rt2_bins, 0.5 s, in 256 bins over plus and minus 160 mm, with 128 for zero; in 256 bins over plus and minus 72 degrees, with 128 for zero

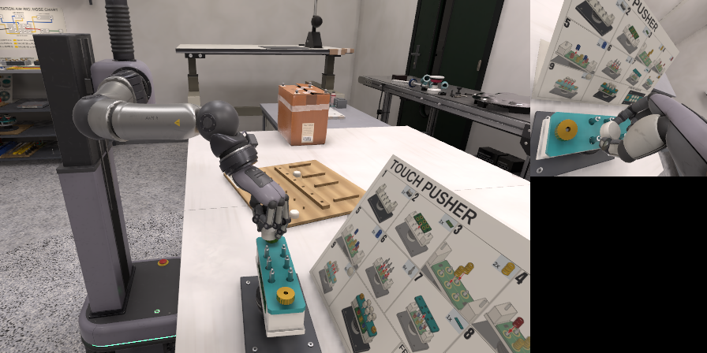R 370 -686 905, 1 0 -100, 68 -74 1, 13, tips 13 22 104, 13 58 105, 5 37 56, -8 35 50. Base. Camera 261 -1177 1220, 18 90 -39, 98 -19 2

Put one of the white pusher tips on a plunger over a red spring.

0 125 127 113 128 128 128 255 128 127 129 128 128 128 128 128 128 128 128 128 128 128 128
